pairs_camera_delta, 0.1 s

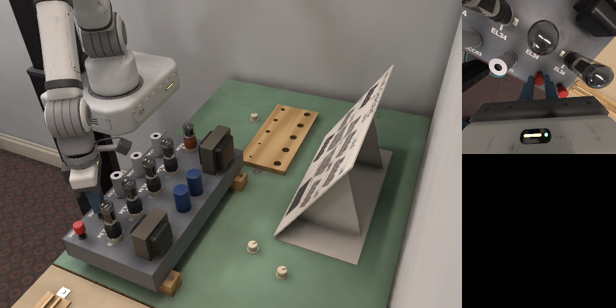R -287 106 957, 6 78 63, 18 61 -77, 21. Base. Camera 795, -6 -78 -62

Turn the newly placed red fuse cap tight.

position x=+0 y=+1 z=-1 rotation rx=+1.5 ry=+22.2 rz=+17.8 grip=-6 | base forward=+0 left=+0 turn_left=+0.0
